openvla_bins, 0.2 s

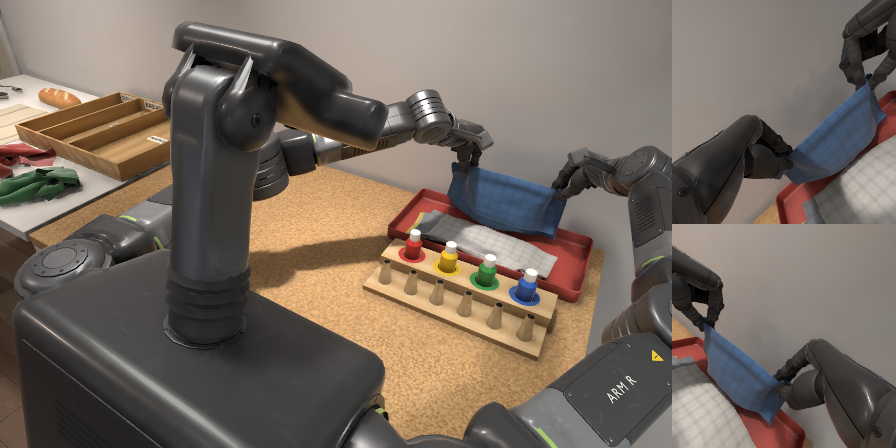R 435 -64 911, -22 50 84, 21 -82 54, 0, tips 13 39 123, 24 49 125, 6 54 125, -10 43 56, -22 42 51. L 277 -119 975, 21 64 74, -67 64 -38, 0, tips 13 -41 125, 25 -48 125, 2 -49 126, -10 -43 56, -22 -42 51. Base. Camera 1380, 3 -83 -56

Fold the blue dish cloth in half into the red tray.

130 127 129 131 112 134 0 128 128 128 128 128 128 128 128 128 128 128 128 128 128 128 128 128 128 128 128 126 0 128 128 128 128 128 128 128 128 128 128 128 128 128 128 128 128 128 128
